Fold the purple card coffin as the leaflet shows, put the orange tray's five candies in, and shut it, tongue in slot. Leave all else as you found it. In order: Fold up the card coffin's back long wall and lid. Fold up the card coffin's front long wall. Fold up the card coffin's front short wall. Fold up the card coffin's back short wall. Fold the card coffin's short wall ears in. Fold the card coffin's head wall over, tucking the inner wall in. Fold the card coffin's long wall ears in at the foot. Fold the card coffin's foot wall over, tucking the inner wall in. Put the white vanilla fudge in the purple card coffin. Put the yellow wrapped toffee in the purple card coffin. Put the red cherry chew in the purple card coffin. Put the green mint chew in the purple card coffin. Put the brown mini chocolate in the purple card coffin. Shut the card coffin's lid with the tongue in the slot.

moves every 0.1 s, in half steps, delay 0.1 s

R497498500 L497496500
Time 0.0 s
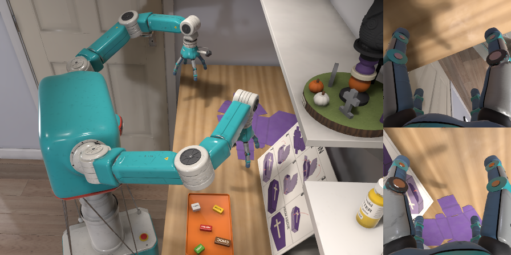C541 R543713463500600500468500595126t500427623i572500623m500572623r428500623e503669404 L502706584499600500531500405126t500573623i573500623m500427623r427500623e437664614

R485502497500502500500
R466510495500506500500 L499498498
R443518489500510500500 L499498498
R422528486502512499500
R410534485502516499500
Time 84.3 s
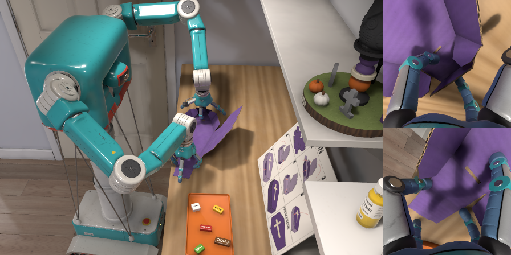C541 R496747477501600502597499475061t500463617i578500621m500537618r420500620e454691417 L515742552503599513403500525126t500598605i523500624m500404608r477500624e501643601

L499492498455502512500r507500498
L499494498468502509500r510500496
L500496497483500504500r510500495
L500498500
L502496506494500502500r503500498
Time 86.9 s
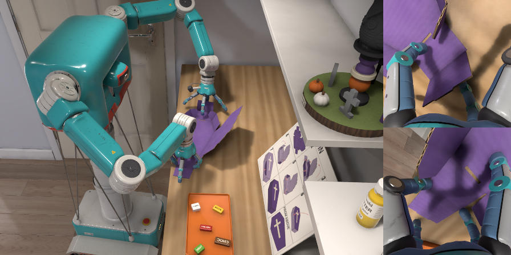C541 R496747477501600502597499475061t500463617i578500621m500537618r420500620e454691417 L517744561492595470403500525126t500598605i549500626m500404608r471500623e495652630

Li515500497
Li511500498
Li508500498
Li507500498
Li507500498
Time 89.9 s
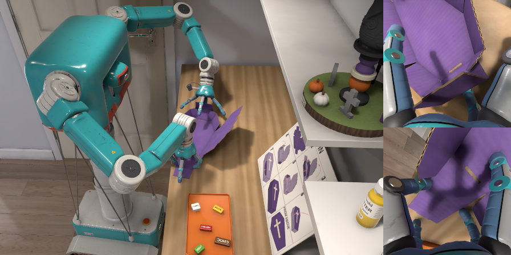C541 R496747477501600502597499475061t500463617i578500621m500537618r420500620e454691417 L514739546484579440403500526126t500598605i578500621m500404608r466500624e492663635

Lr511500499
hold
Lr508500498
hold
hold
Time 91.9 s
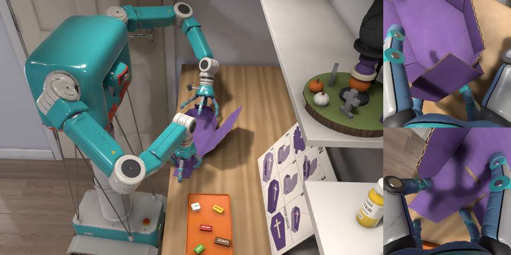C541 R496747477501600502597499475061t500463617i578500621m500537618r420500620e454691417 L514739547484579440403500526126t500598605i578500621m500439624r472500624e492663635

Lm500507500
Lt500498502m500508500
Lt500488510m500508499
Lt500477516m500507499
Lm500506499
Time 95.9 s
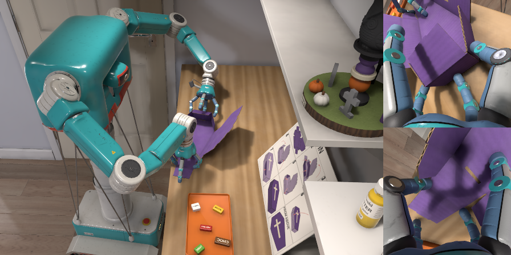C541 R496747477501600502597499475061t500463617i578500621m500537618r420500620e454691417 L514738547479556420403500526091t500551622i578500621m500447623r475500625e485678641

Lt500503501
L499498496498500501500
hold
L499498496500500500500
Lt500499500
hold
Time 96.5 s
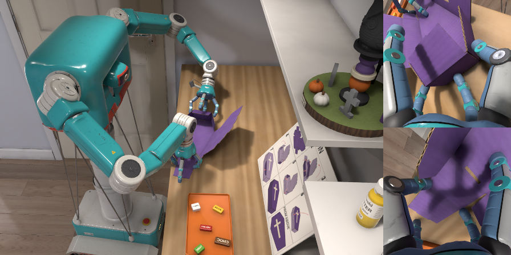C541 R496747477501600502597499475061t500463617i578500621m500537618r420500620e454691417 L514738547479556420403500526093t500554623i578500621m500447623r475500625e484678641

Li496500501
Li487500505
Li482500506
Li482500505
Li482500504
Li482500502
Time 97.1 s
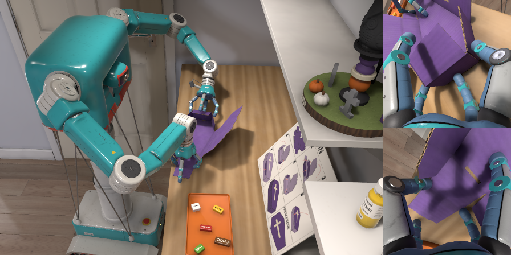C541 R496747477501600502597499475061t500463617i578500621m500537618r420500620e454691417 L514738547479556420403500526093t500553623i562500626m500447623r475500625e484678641

Li482500501
Li482500500
Li482500499
Li485500498
Li489500497
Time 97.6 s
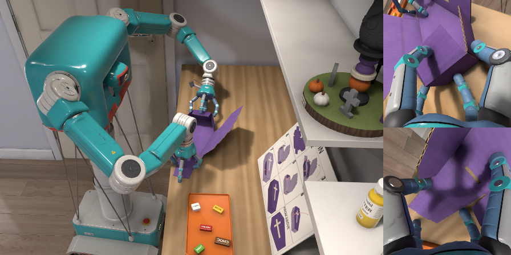C541 R496747477501600502597499475061t500463617i578500621m500537618r420500620e454691417 L514738547479556420403500526092t500553623i537500628m500447623r475500625e484678641

Li490500497
Li489500496
Li488500496
Li489500495
hold
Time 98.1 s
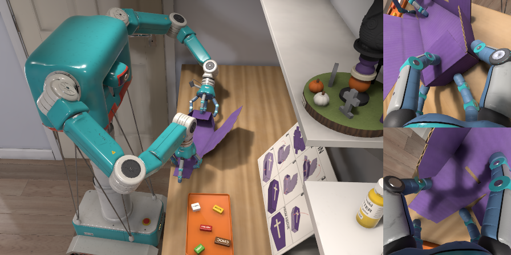C541 R496747477501600502597499475061t500463617i578500621m500537618r420500620e454691417 L514738547479556420403500526092t500553623i521500624m500447623r475500625e484678641

Li496500496
Li500500498
L499500496504500499500i505500500
L498502494511500498500
L499504493522500494500
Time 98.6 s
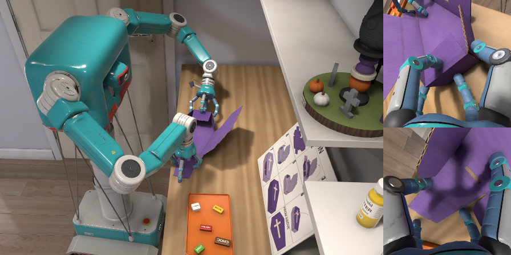C541 R496747477501600502597499475061t500463617i578500621m500537618r420500620e454691417 L514738547479557421403500526093t500553623i519500621m500446623r475500625e485678641

L498506491530500492500i501500503
L498508491536500490500i497500502
L499508493539500490500i495500501m500501500r502500500
L499510493539498490500t500500499i495500501r502500500e538430443
L499512496539498490500t500501499i495500500m500503500r503500500e534434439
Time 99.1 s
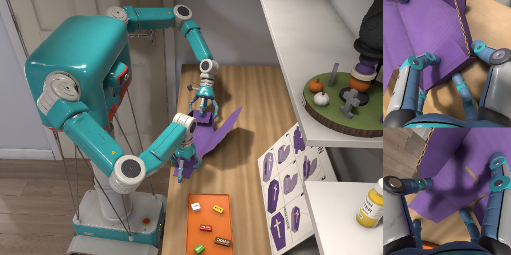C541 R496747477501600502597499475061t500463617i578500621m500537618r420500620e454691417 L514740546484578439403500526093t500553623i521500624m500446623r479500624e492665635

L502510499535500491500i497500499r504500500
L502508499527500492500
L502504499517500496500t500499501i505500498m500500501r503500500
L500502500i507500499
Lt500498501i507500499r503500500
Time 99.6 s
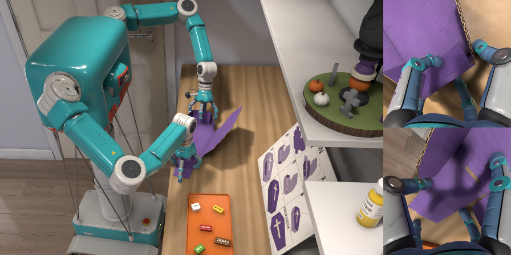C541 R496747477501600502597499475061t500463617i578500621m500537618r420500620e454691417 L514743546490592463403500526093t500554623i520500623m500447623r483500625e498653621

Lt500497501i506500499r504500500
Lt500497500i502500500r504500500
Lt500498500i497500501m500500499r505500500
Lt500499499i493500501
Lt500501499i493500501r516500492
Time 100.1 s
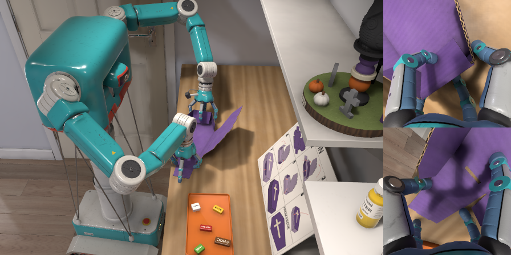C541 R496747477501600502597499475061t500463617i578500621m500537618r420500620e454691417 L514743546490593464403500526092t500553623i527500623m500447624r485500625e498653621

Lt500502500i493500501
L500498497t500503500i493500501
Lt500500501i493500501
Li492500500
Lt500498500i492500498
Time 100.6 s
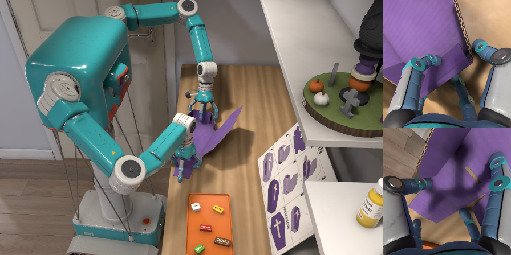C541 R496747477501600502597499475061t500463617i578500621m500537618r420500620e454691417 L514744547490593464403500526094t500555623i520500625m500447623r489500624e498653621

Li494500499
hold
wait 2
L498496494506500498500
L499496493512500495500
L498496491517500496500
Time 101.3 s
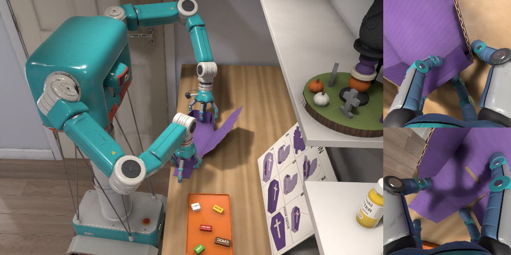C541 R496747477501600502597499475061t500463617i578500621m500537618r420500620e454691417 L514744547491594466403500526092t500553623i517500626m500447623r489500624e498652621

L498498491522500494500
L499498493522500494500
L499498493516500497500
hold
L499496496502500499500
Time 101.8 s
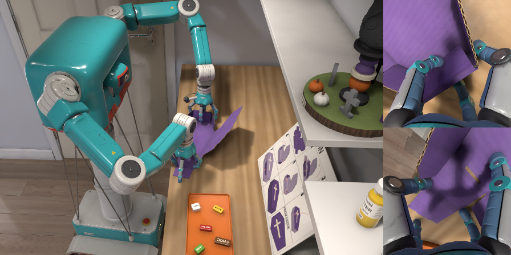C541 R496747477501600502597499475061t500463617i578500621m500537618r420500620e454691417 L514744546495598482403500526093t500553623i517500626m500447623r489500624e500647611

hold
hold
Li493500497r508500497
Li484500492r515500491
Lr516500491
L500498497i486500494
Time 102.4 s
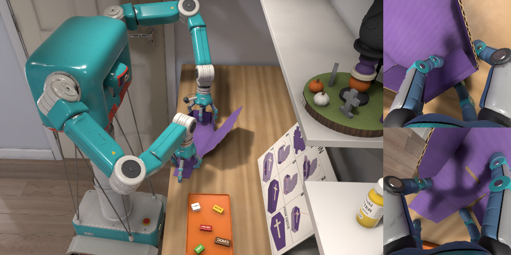C541 R496747477501600502597499475061t500463617i578500621m500537618r420500620e454691417 L514744546496598483403500526093t500553623i516500625m500447623r488500625e500647610

Li489500495
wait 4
Li484500492r514500492
Lr515500492
hold
Li485500492
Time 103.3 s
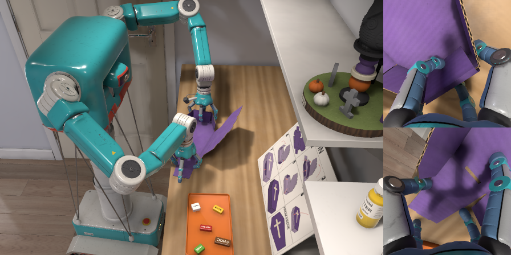C541 R496747477501600502597499475061t500463617i578500621m500537618r420500620e454691417 L514744546496598483403500526093t500553623i513500624m500447623r488500624e500647610

Lt500499500
hold
Lt500500501i486500493
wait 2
Lt500505499i499500500m500497500r501500497
Li499500500r500500498
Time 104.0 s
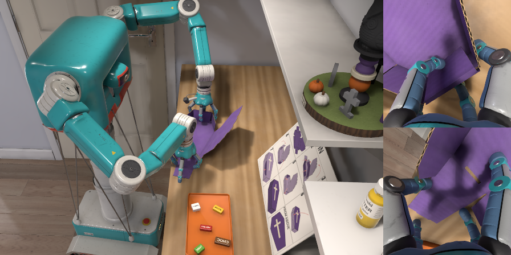C541 R496747477501600502597499475061t500463617i578500621m500537618r420500620e454691417 L514744546496598483403500526093t500554624i513500624m500447623r487500624e500647610

hold
Lr505500497
Li498500499r508500496
Li498500498r511500495
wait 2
Li498500500r503500500
Li497500500r504500500
Li495500500r505500500
Li494500499r508500498
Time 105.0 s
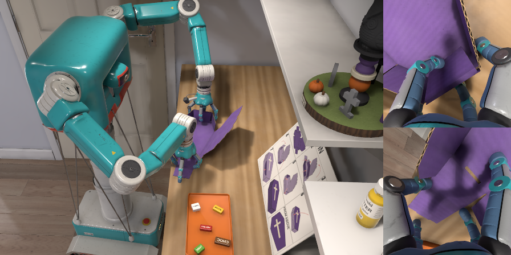C541 R496747477501600502597499475061t500463617i578500621m500537618r420500620e454691417 L514744546496598483403500526101t500558623i514500625m500444623r486500624e500647610

Lr510500497
L500500500506500498500i494500497r511500495
L500502500511500498500
L500504500516500497500
L501504502517500496500i499500499r501500498e503488460
L501504504513500497500i498500498r500500498
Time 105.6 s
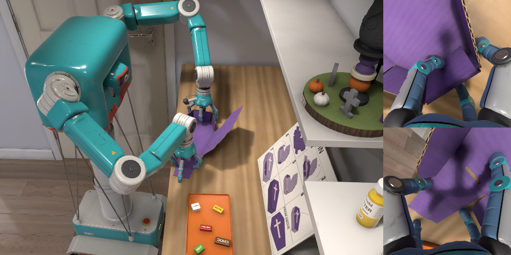C541 R496747477501600502597499475061t500463617i578500621m500537618r420500620e454691417 L514744546497599490403500526101t500558623i514500625m500444623r488500625e501646607

L502504506507498499500i496500497r499500498
Li494500496r501500497
Li492500497r502500498
L501502504i489500497r501500500
Li491500499r502500501
Li492500500r506500500
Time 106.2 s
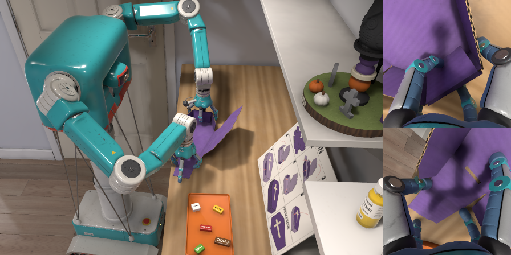C541 R496747477501600502597499475061t500463617i578500621m500537618r420500620e454691417 L514744546499600496403500526101t500558623i515500624m500444623r487500622e501644603

Li484500492r507500500
Lr508500499
L501506507503500500500r508500498
Lr509500496
Lr507500495
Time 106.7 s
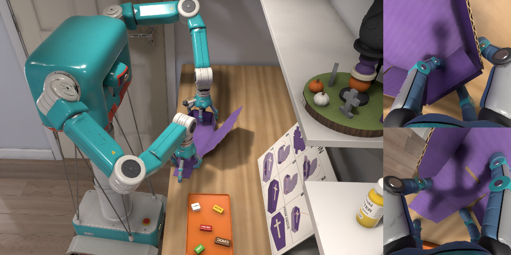C541 R496747477501600502597499475061t500463617i578500621m500537618r420500620e454691417 L514744546499600496403500526101t500558623i512500624m500444623r488500625e501644602

L501502504r503500497
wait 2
Lr500500499
hold
Lr501500499
Lr503500499
Lr504500499
L501500504500500500500r506500499
L500500503497500500500
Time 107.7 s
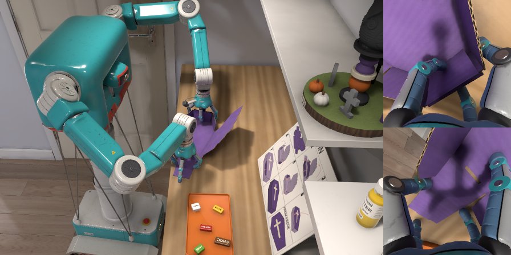C541 R496747477501600502597499475061t500463617i578500621m500537618r420500620e454691417 L514745546499600496403500526101t500558623i510500623m500444623r487500623e501644602

L500500500496500501500
L500500500496500501500r501500499
Li488500493r502500497
L500500500i487500492r503500496
Li487500492r506500496
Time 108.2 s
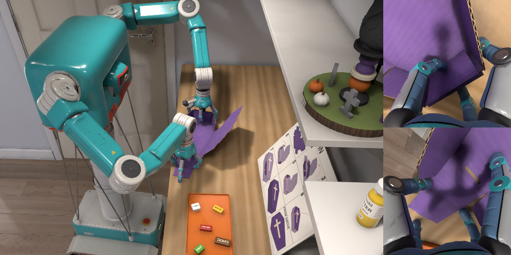C541 R496747477501600502597499475061t500463617i578500621m500537618r420500620e454691417 L514745546499600493403501526101t500558623i509500622m500444623r486500624e501645604

Li487500492r508500496
Li487500492r511500497
hold
Lt500497501i492500496m500501501r502500501
Lt500493500i487500491m500506500r515500491
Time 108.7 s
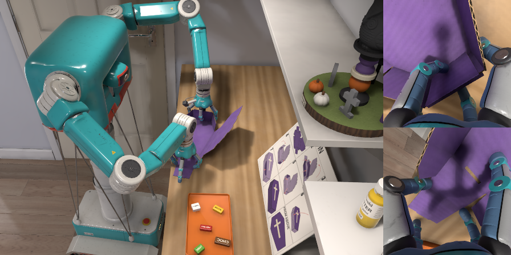C541 R496747477501600502597499475061t500463617i578500621m500537618r420500620e454691417 L514745546499600494403500526101t500558623i505500620m500444623r488500623e501645604

Li486500490
Lt500496500
Lt500496500m500504500r514500492
Lt500495501m500506501
Lt500493501m500508501
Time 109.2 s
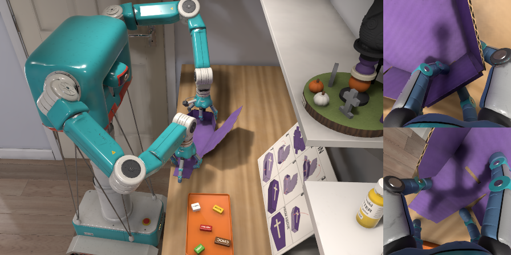C541 R496747477501600502597499475061t500463617i578500621m500537618r420500620e454691417 L514745546499600494403500526091t500553623i503500620m500448623r489500622e501645604

hold
hold
hold
Lt500510500i506500501m500491500r495500499
Lt500512499i507500500m500487498r493500499
Lt500514498i507500500m500484497r493500499
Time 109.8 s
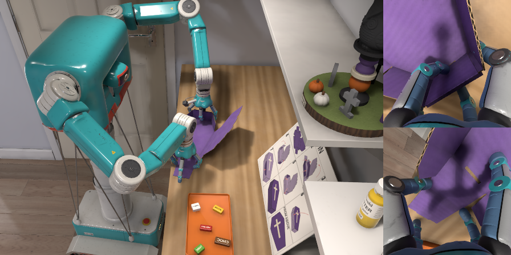C541 R496747477501600502597500475061t500463617i578500621m500537618r420500620e454691417 L514745546499600494403500526092t500554624i504500620m500448624r488500622e501645604

Lt500510499i507500500m500491499r493500499
Lt500505500i508500500r491500500
L500498500t500500501i510500502m500500502r489500502
Lt500497501i512500503m500501501r489500502
Li513500503
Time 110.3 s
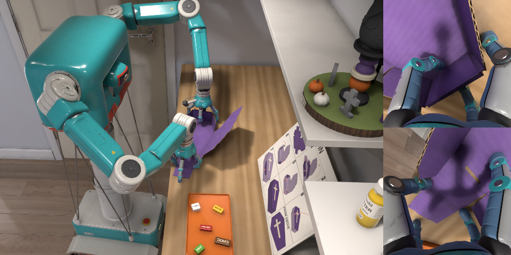C541 R496747477501600502597500475061t500463617i578500621m500537618r420500620e454691417 L514745546499600493403500526121t500568623i515500620m500434623r476500622e501645604

Li512500502m500501500
Li509500501
hold
hold
L501486502494500502500
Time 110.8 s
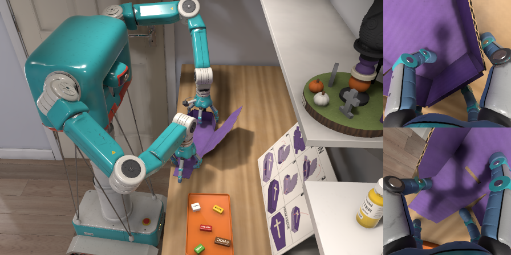C541 R496747477501600502597499475061t500463617i578500621m500537618r420500620e454691417 L514745546499600494403500526117t500566623i530500623m500435623r469500623e501645604

L503472503490500504500
L502458506485500505500
L502448506481500506500
L501454504483502504500
L503466503487502503500
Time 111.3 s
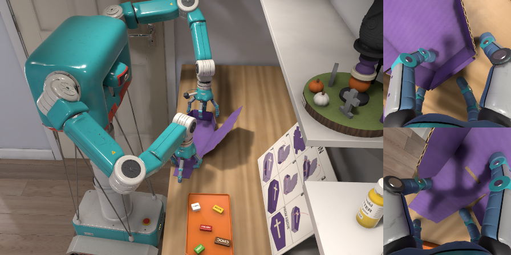C541 R496747477501600502597500475061t500463617i578500621m500537618r420500620e454691417 L514736547495598483403500526117t500566623i531500623m500435623r469500623e500642613

L501482502
hold
hold
hold
L498498489503514497500t500483500i511500500m500508500r490500500
L494498478508530493500t500480500m500512500
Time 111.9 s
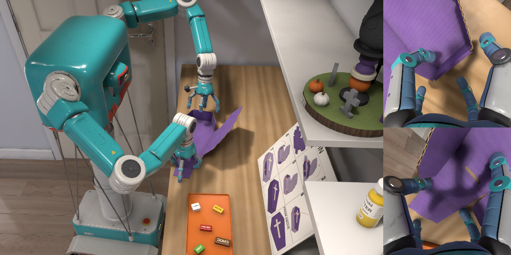C541 R496747477501600502597500475061t500463617i578500621m500537618r420500620e454691417 L514732547494597477404500527117t500566623i531500623m500435623r469500623e498641617

L491496465513546491500t500482499i509500500m500511500e509496447
L489496457516560488500t500489499m500511500e509494434
L488496452518566487500t500497500m500512500r498500500e506496428
L486498454516564488500i499500500m500501500r501500500e504500428
L488508462515554490500t500493499i490500498m500508499r510500498e500502439
